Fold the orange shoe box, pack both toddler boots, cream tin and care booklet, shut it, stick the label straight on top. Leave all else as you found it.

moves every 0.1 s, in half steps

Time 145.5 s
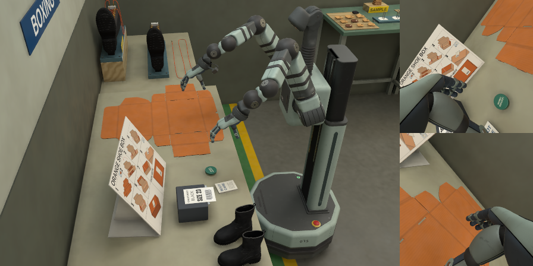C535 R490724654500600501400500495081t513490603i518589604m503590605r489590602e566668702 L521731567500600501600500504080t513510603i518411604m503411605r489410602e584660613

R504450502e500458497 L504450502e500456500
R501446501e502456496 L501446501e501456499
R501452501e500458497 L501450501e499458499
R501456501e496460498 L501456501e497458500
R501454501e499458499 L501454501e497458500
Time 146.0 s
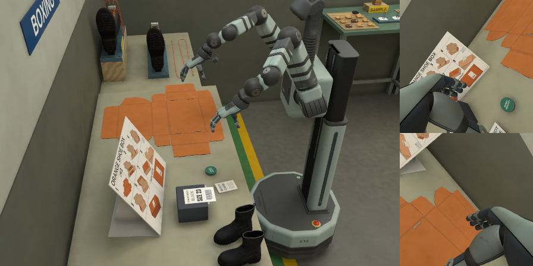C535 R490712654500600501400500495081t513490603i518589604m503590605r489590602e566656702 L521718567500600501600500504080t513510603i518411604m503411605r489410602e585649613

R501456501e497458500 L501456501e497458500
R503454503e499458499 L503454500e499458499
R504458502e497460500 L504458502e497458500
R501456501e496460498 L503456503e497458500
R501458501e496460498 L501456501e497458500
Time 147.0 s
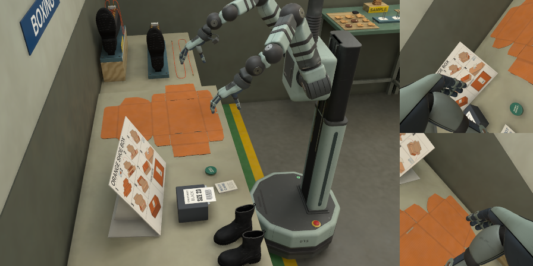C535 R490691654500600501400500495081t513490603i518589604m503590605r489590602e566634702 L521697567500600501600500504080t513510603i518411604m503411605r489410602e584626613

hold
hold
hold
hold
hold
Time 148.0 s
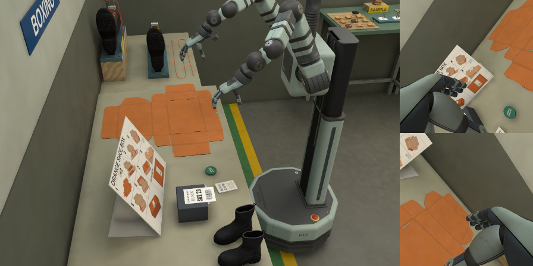C535 R490691661500600502400501494081t513490603i518589604m503590605r489590602e565632712 L522698574500600501600500506080t513510603i518411604m503411605r489410602e585625624

B497440512
B497441512
B497448511
B497458510
B498473506
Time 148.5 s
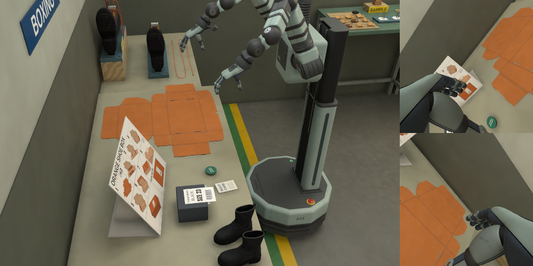C535 R490691687500600501401500489081t513490603i518589604m503590605r489590602e562633737 L526697602500600500599500510080t513510603i518411604m503411605r489410602e586625650

B499488503
hold
hold
hold
hold
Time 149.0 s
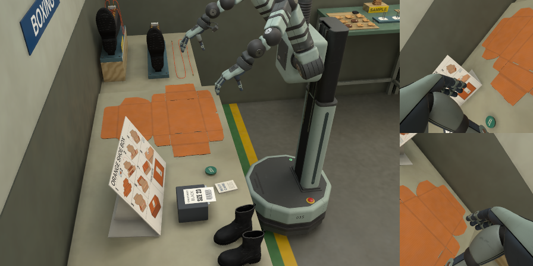C535 R490691686500600501401501489081t513490603i518589604m503590605r489590602e562633740 L526697601500600501599500510080t513510603i518411604m503411605r489410602e586625652

hold
hold
hold
hold
R488530528 L477528502
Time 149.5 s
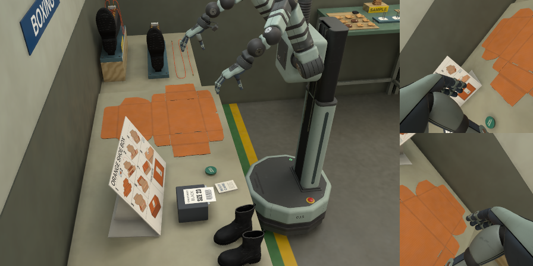C535 R490691688500600501401500489081t513490603i518589604m503590605r489590602e562633740 L526697602500600501599500510080t513510603i518411604m503411605r489410602e587625652

R471560557500500497500 L452554507500500497500
R460578577 L436570511
R460580577499500496500 L435570512499500496500
R465576574500500497500 L440568510500498497500
R468572571500500497500 L443566507500498497500
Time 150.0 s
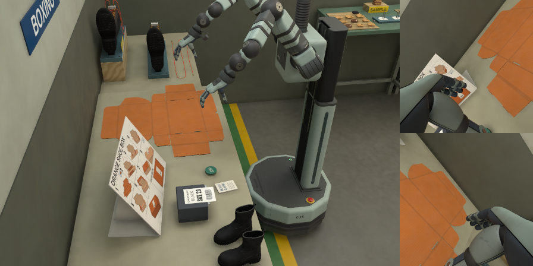C535 R480711706503600501401503489081t513490603i518589604m503590605r489590602e554639752 L510716604504600501599496511080t513510603i518411604m503411605r489410602e573633649

R467572570500500497500 L445566505e454536472
R465576571500500497500 L442568505499500499500
R463576571500500497500 L439568508500500497500
R463576571500500497500 L439568508500500497500
R464574573500500497500 L440568507500498497500
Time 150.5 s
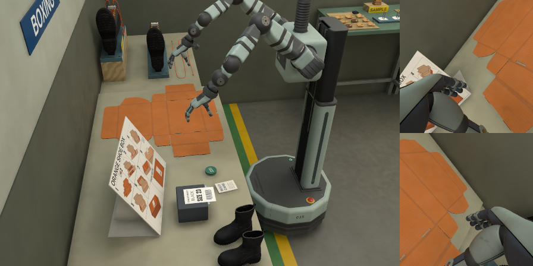C535 R470731724507600501401507489081t513490603i518589604m503590605r489590602e547650761 L494734606507600501599493511080t513510603i518411604m503411605r489410602e561644643

R467574573500500497500 L442566505
R465574571 L442566508499500499500
R467574570500500497500 L442568508500500497500
R467576570 L443570507500500497500
R467578564500500497500 L448572503
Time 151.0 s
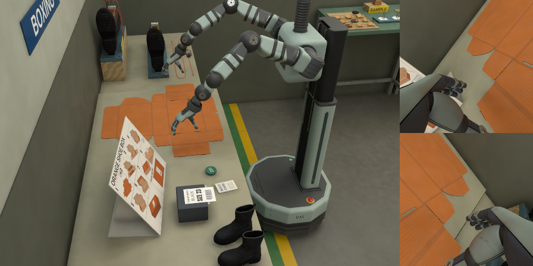C535 R461751743510600501401510488081t513490603i518589604m503590605r489590602e540664767 L479752608510600501599490512080t513510603i518411604m503411605r489410602e550661638

R472586549501500499500 L460578505499500499500
R479588533 L474578502
R490558515 L489552500
R498520504500500500500
hold
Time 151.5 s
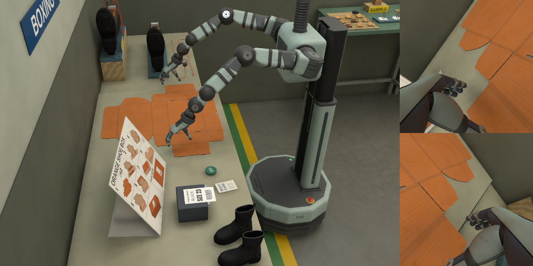C535 R456765748511599501401511488081t513490603i518589604m503590605r489590602e536678766 L473765608511599501599489512080t513510603i518411604m503411605r489410602e546675634

hold
hold
hold
hold
R504496499
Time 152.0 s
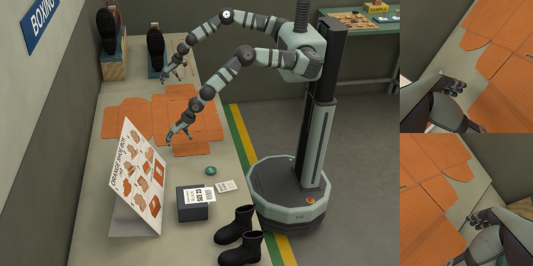C535 R456765748511599501401511488081t513490603i518589604m503590605r489590602e536678766 L473765608510599501599490512080t513510603i518411604m503411605r489410602e546675634

hold
hold
hold
hold
R502518496 L501518501
R503534492 L501538501
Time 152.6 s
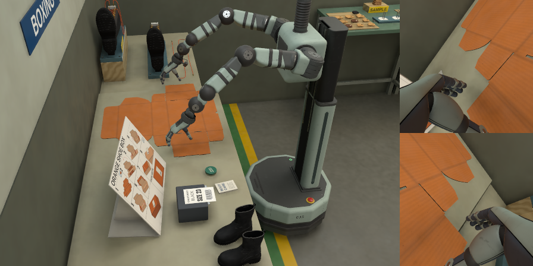C535 R456765748511599501401511488081t513490603i518589604m503590605r489590602e536679766 L473765608510599501599490512080t513510603i518411604m503411605r489410602e546676634

R503538492 L501544501
R503530494 L501534501
R504524499 L504526502
R506520500 L507522502
R506512500 L506512500
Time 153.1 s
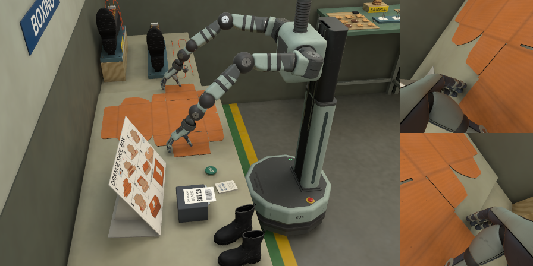C535 R456774747511599501401511488081t513490603i518589604m503590605r489590602e535685764 L473775608510599501599490512080t513510603i518411604m503411605r489410602e545683633

L503504500
hold
hold
L503506500
L503510500
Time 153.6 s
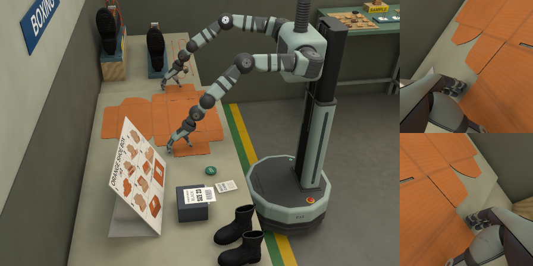C535 R457775747510600501401510488081t513490603i518589604m503590605r489590602e535685764 L473776608509600501599491512080t513510603i518411604m503411605r489410602e545684632

L503510500
R503502500
hold
Lm500498501
R506502500m500499501 L506508500
R514502503e502502511 L517506500m500497501
R525502504 L528504501
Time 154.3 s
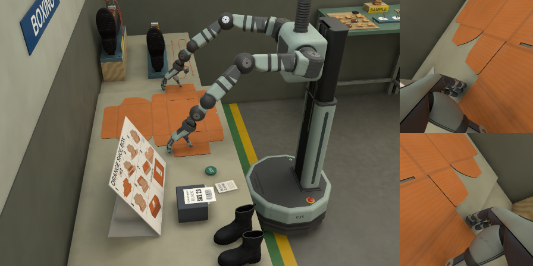C535 R457775747510600501401510488081t513490603i518589604m503592605r489590602e535685765 L474776608508600500599492512080t513510603i518411604m504410605r489410602e545683633

R541502505m500497501 L542504504
R554502504m500496501 L552504506m499503501
R561502506m500495501 L556504507m499505501
R559502507m500495501 L556504507m499507501e501484521
R558502506m500495501 L555504506m500508501
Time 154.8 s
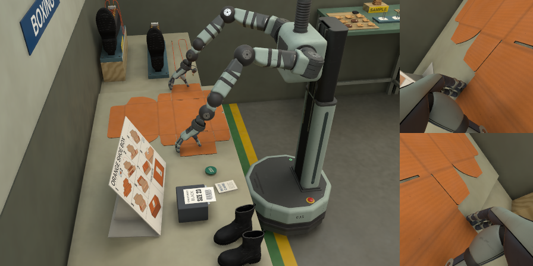C535 R468775748509600501401509488081t513490603i518590604m503591605r489590602e539678774 L484776609509600500599491512080t513510603i518410604m503405605r489410602e546676638

R556502504 L555504506
R556502504m500495500 L556504507m500506502
R556502507 L556504507i500501501m500506502
R556502507e518492530 L555504509
R556502507 L556506507502502496500m501506501
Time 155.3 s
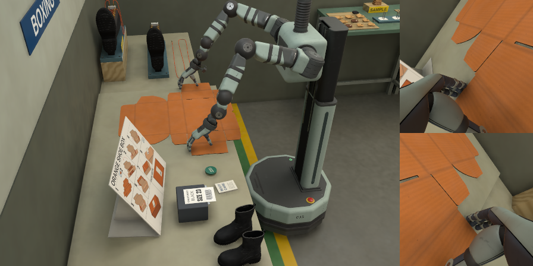C535 R482775750509600501401510488081t513490603i518589604m503588605r489590602e543673781 L498776611509600500599491512080t513510603i518411604m503409605r489410602e547671642

R556500504500502497500 L556506507m501506501
R556500504m501498501 L556506507
R556500504 L555506506
R555502506m501499501 L556506507
R555502506 L556508507
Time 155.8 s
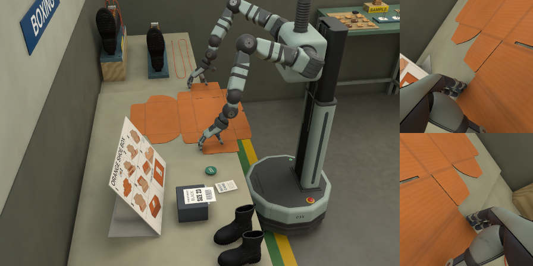C535 R494775752510600501401510489081t513490603i518589604m504589605r489590602e548671788 L509776612509600500599491511080t513510603i518412605m504411605r489410602e548667644

R554500504m500498501 L554506507
R541498503 L538502505i500499500
R521494502 L518498502i500498499
R501486499m499498501 L500488500
R489474497m499499500 L490474498i500499500e509478495
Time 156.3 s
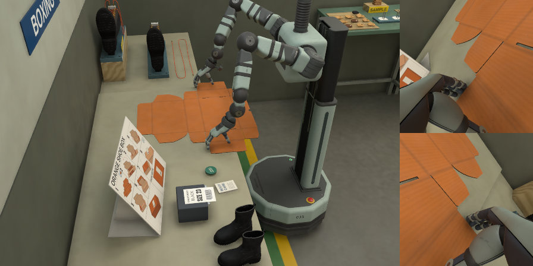C535 R503774753510599501401511489081t513489603i518589604m504588606r489590602e551669791 L517775613510600501599490511080t513511603i518411604m504413606r489410602e549665644

R479448495m500502499 L480448497m500498500e519456491
R475424496m500502499 L475424496m500496499
R470410495 L472414494m500496499
R470416495e516464493 L470420495
R479448495e507482496 L480450497
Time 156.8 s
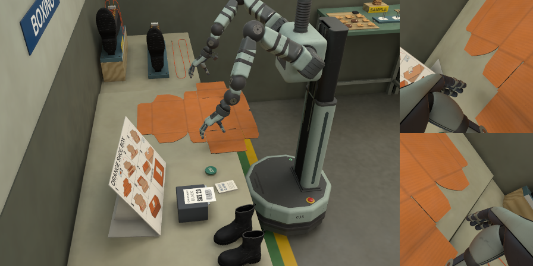C535 R496756752511599502401511489081t513489603i518589604m503589605r489590602e555659790 L510757613510599501599490511080t513511603i518411604m504411605r489410602e555652645

Re500496497 L493480498m500499500
R499498499
hold
R503498500499500501500
hold
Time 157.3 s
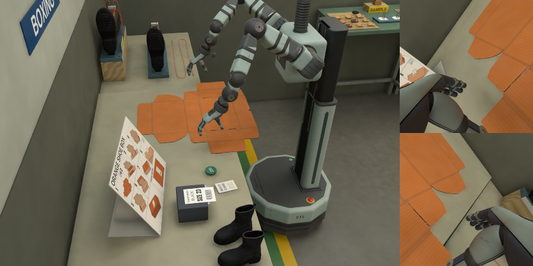C535 R495754752511599501401511489081t513489603i518589604m503589605r489590602e556659790 L509755612511599501599489511080t513511603i518411604m504410605r489410602e556651645

hold
L506500500
hold
hold
hold
B496500500
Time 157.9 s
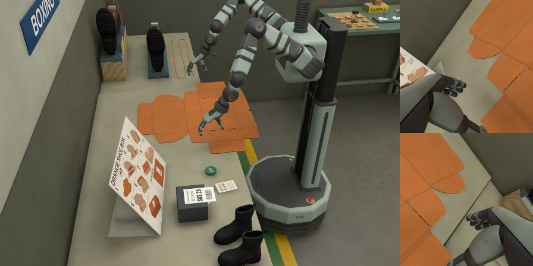C535 R495754752510599501401510489081t513489603i518589604m503589605r489590602e556659791 L510755613511599501599489511080t513511603i518411604m504410605r489410602e556651645

B485498500
B470496500
B456493500
B446492500
B441491500
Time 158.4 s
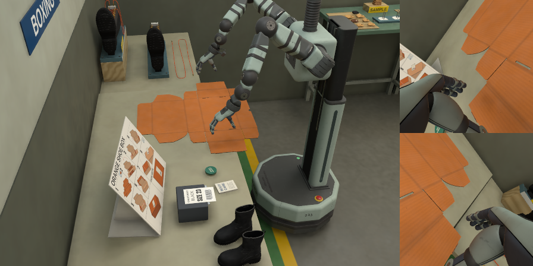C535 R511754756510599501401510489081t513489603i518589604m503589605r489590602e573658795 L526755617511599501599489511080t513511603i518411604m504410605r489410602e573650650

B443492501
B450493501
B461495500
B476496500
hold
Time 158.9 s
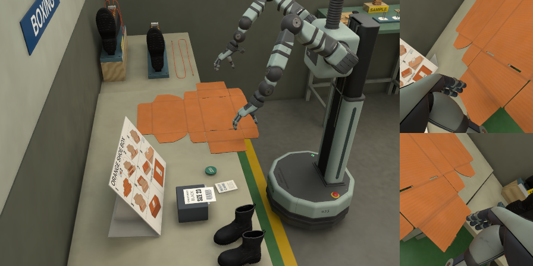C535 R535753762510599501401510489081t513489603i518589604m503589605r489590602e595659800 L550755622510599501599490511080t513511603i518411604m504410605r489410602e595651655

hold
hold
hold
hold
hold
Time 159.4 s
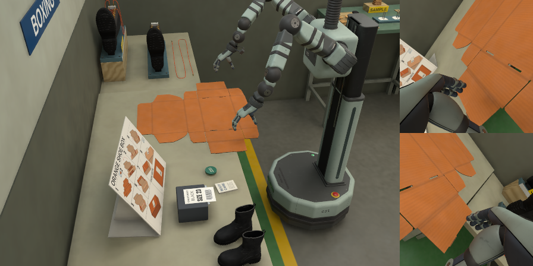C535 R533754762511599501401511489081t513489603i518589604m503589605r489590602e595659801 L548756622511599501599489511080t513511603i518411604m504410605r489410602e595651655

hold
hold
hold
hold
R515496486494490511500 L489504521501512501500
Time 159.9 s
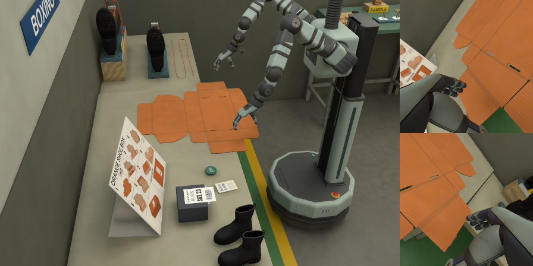C535 R534754762510599501401511489081t513489603i518589604m503589605r489590602e595659801 L549755622511599501599489511080t513511603i518411604m504410605r489410602e595651655

R526494475488478519500 L475508543500526503500
R531496471485474525500 L467512556500532503500
R528498471485474525500 L466510557503532503500
R526498470485474525500 L467512556503532503500e490514490
R526498470485472525500 L467512553501530504500e490514487
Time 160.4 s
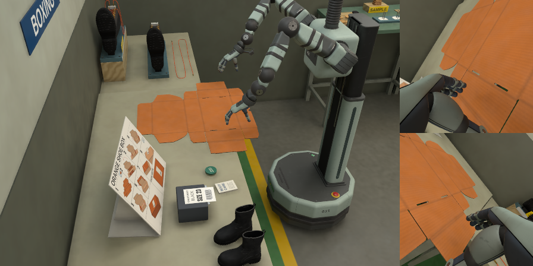C535 R539753754491599489406488468081t513489603i518589604m503589605r489590602e603666813 L541758636509600500599491485080t513511603i518411604m504410605r489410602e593654656

R529496470485472525500 L466512551501530504500
R529496470485474525500 L467512553501532501500
R528498471485474525500 L469512554501532501500
R526498472485474525500 L467512553503532503500
R528498471485472525500 L467512553501530504500
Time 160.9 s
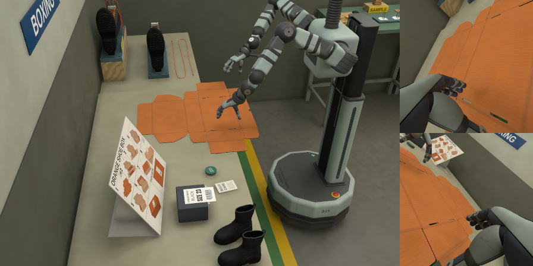C535 R545753747476593474420466451081t513489603i518589604m503589605r489590602e611679822 L533761648506600499592494461080t513511603i518411604m504410605r489410602e590660656

R528498471485472525500 L467512553501530504500
R528500471487474526500 L467512553503532503500
R528504468485474525500 L467510553503532503500
R532510461484474526500 L469512551501530504500
R537518457482476525500 L467512553501530504500
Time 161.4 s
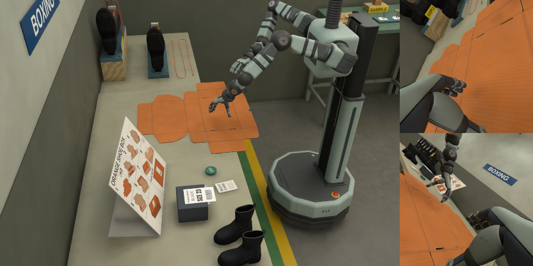C535 R552753737464580452446440440081t513489603i518589604m503589605r489590602e610687822 L523765664503600499576497435080t513511603i518411604m504410605r489410602e587670656

R545534452481480523500 L467512553501532501500
R551548443481482521500 L467512553501532501500
R556562439483488516500 L467514553503532503500
R557568438483492514500 L470518550501528504500
R558572439481494512500 L482526531501518504500
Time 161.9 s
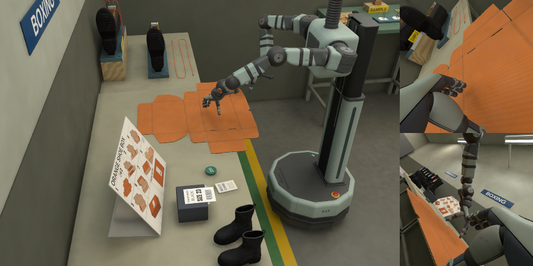C535 R565766722460564435466423446081t513489603i518589604m503589605r489590602e597707811 L513769678501600499554499416080t513511603i518411604m504410605r489410602e583688652

R558574439481494512500e499622441 L494530514501508501500
R553578439484494509500e527624450 L501530501
R541584442487496510500e541618447 L504526499
R518594452491496505500e544604445 L504524499
R498592463e538584442 L504522499
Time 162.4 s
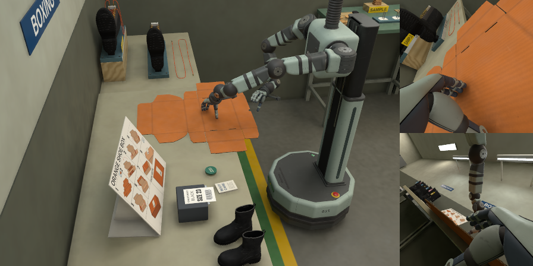C535 R575784708458551425475414456081t513489603i518589604m503589605r489590602e602738796 L512776680500600500551500414080t513511603i518411604m504411605r489410602e584700650

R492562480500500500500 L506522497
R495524491 Lm499499501
hold
L507518499496500496500m497499501
hold
